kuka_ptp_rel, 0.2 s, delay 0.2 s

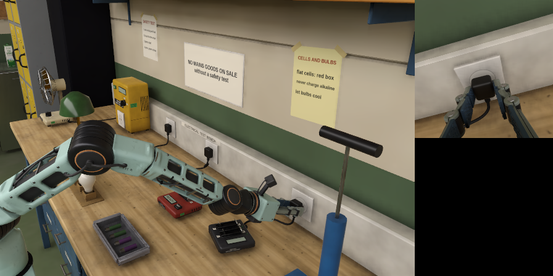R joints 44 49 23 82 109 18 42, 792 -285 90, 91 0 -41, -1 -100 -1, 35. Torso joints 283. Camera 51 -917 697, 52 77 -37, 83 -56 0

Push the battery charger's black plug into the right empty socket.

PTP_REL {A1 -0.34, A2 1.09, A3 0.34, A4 -1.81, A5 -2.48, A6 -0.79, A7 2.16}
GRIP(25.7)
